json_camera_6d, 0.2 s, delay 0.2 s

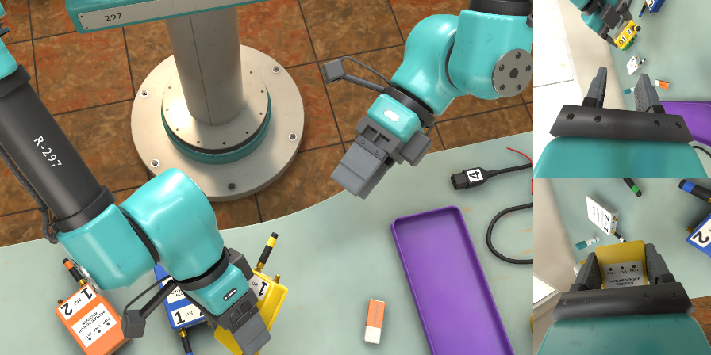R -36 189 742, 38 79 49, -57 -21 79, 65. L 106 4 719, -58 80 12, 33 10 94, 44. Camera 883, 0 -37 -93
{"right": {"position": [-0.036, 0.189, 0.742], "rotation": [-0.727, 0.577, -0.371, -0.573, -0.213, 0.791], "gripper": 0.065}, "left": {"position": [0.106, 0.004, 0.719], "rotation": [-0.743, -0.585, 0.326, 0.329, 0.104, 0.938], "gripper": 0.044}}

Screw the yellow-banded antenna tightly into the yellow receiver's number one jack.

{"right": {"position": [-0.049, 0.186, 0.731], "rotation": [-0.858, 0.496, -0.136, -0.333, -0.334, 0.882], "gripper": 0.055}, "left": {"position": [0.073, 0.032, 0.711], "rotation": [-0.594, -0.587, 0.549, 0.534, 0.222, 0.816], "gripper": 0.044}}
